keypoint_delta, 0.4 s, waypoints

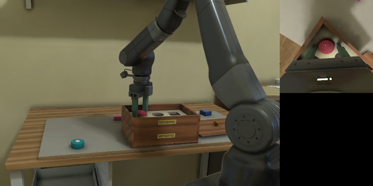R 13 311 1017, 0 100 0, 49 0 87, 70. Base. Camera 421, 1 22 98, 100 -4 0

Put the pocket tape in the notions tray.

R491461494502500504498500497 B500500500
